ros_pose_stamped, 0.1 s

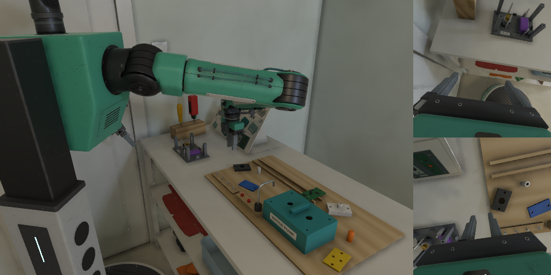R 443 -450 96, 0 0 -100, -78 -63 0, 28. L 450 35 96, 33 -41 -85, -78 -62 0, 110. Base. Camera -644 -570 610, 90 19 -40, 20 -98 -3
right_pose: {position: {x: 0.4431, y: -0.4500, z: 0.0960}, orientation: {x: -0.903, y: 0.430, z: 0.001, w: 0.002}}
right_gripper: {position: 0.0282}
left_pose: {position: {x: 0.4497, y: 0.0348, z: 0.0961}, orientation: {x: 0.867, y: -0.417, z: 0.247, w: 0.117}}
left_gripper: {position: 0.1100}
base: {forward: 0.0000, left: 0.0000, turn_left: 0.000}

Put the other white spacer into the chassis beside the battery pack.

right_pose: {position: {x: 0.4107, y: -0.5072, z: 0.0862}, orientation: {x: -0.903, y: 0.430, z: 0.003, w: -0.001}}
left_pose: {position: {x: 0.4496, y: 0.0349, z: 0.0962}, orientation: {x: 0.867, y: -0.417, z: 0.247, w: 0.116}}
